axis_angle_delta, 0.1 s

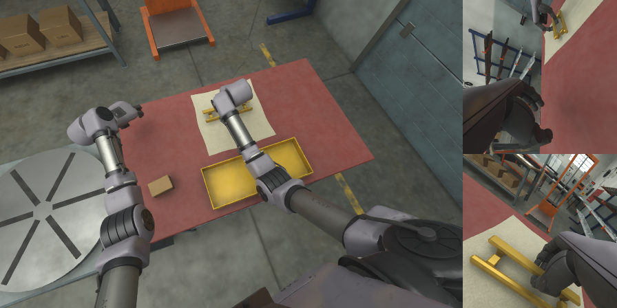R 654 -246 31, -1 0 -100, 98 -17 -1, 15, tips 15 31 124, 22 61 125, 5 61 125, -12 43 56, -28 40 51. L 750 132 70, 47 8 -88, -34 94 -9, 45, tips 15 -17 124, 23 -77 126, 5 -77 125, -11 -40 66, -27 -37 60. Base. Camera 209 -27 711, 32 -17 -93, -48 -88 0

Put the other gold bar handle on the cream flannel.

right position: -0.2 0.0 -0.4; rotation: 0.04 -0.96 -0.28 0.1; gripper: 0.0; thumb: 0.1 1.0 -0.3; index: 0.0 -0.4 -0.1; middle: 0.0 -0.5 -0.2; ring: 0.0 0.0 0.0; little: 0.0 0.0 0.0
left position: 0.0 0.0 0.0; gripper: 4.4; thumb: 0.0 0.0 0.0; index: 0.0 0.0 0.0; middle: 0.0 0.0 0.0; ring: 0.0 0.0 0.0; little: 0.0 0.0 0.0
